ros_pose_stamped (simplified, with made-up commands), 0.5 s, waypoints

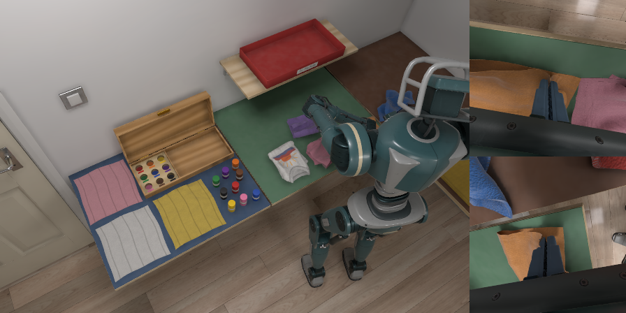R 407 -214 33, 33 10 -94, -90 -27 -34, 2. L 347 -21 24, 21 6 -98, -27 96 0, 2. Base. Camera -598 735 1570, 53 -10 -84, -17 -99 2
right_pose: {position: {x: 0.4075, y: -0.2136, z: 0.0331}, orientation: {x: -0.790, y: 0.588, z: -0.102, w: 0.141}}
right_gripper: {position: 0.0017}
left_pose: {position: {x: 0.3475, y: -0.0209, z: 0.0242}, orientation: {x: -0.134, y: 0.985, z: 0.016, w: 0.110}}
left_gripper: {position: 0.0022}
base: {forward: 0.0000, left: 0.0000, turn_left: 0.000}

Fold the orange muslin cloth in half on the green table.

right_pose: {position: {x: 0.4074, y: -0.2138, z: 0.0327}, orientation: {x: -0.790, y: 0.588, z: -0.103, w: 0.142}}
right_gripper: {position: 0.0001}
left_pose: {position: {x: 0.3472, y: -0.0210, z: 0.0185}, orientation: {x: -0.135, y: 0.985, z: 0.016, w: 0.110}}
left_gripper: {position: 0.0052}
base: {forward: -0.0001, left: 0.0001, turn_left: 0.000}
